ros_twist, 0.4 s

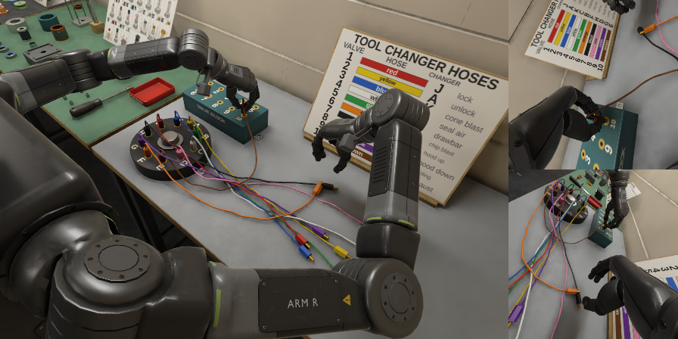R 531 -210 118, 1 1 -100, 23 97 1, 36, tips 15 22 124, 23 73 126, 6 73 125, -10 40 66, -21 39 60. L 580 96 110, 23 15 -96, -69 72 -5, 7, tips 15 -34 124, 25 -54 126, 6 -57 125, -10 -43 56, -22 -42 51. Base. Camera 17 -406 645, 53 43 -73, 64 -77 0

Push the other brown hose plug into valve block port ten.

right_twist: {linear: {x: 0.000, y: 0.000, z: 0.000}, angular: {x: 0.00, y: 0.00, z: 0.00}}
right_gripper: {position: 0.018}
right_thumb: {thumb_x: 0.000, thumb_y: 0.014, thumb_z: 0.000}
right_index: {index_x: 0.000, index_y: -0.015, index_z: 0.000}
right_middle: {middle_x: 0.000, middle_y: -0.016, middle_z: 0.001}
right_ring: {ring_x: 0.000, ring_y: 0.000, ring_z: 0.000}
right_little: {little_x: 0.000, little_y: 0.000, little_z: 0.000}
left_twist: {linear: {x: -0.001, y: -0.001, z: -0.011}, angular: {x: 0.00, y: 0.00, z: 0.00}}
left_gripper: {position: 0.000}
left_thumb: {thumb_x: -0.001, thumb_y: -0.003, thumb_z: 0.000}
left_index: {index_x: 0.000, index_y: 0.000, index_z: 0.000}
left_middle: {middle_x: 0.000, middle_y: 0.000, middle_z: 0.000}
left_ring: {ring_x: 0.000, ring_y: 0.000, ring_z: 0.000}
left_little: {little_x: 0.000, little_y: 0.000, little_z: 0.000}
cmd_vel: {linear: {x: 0.000, y: 0.000}, angular: {z: 0.000}}
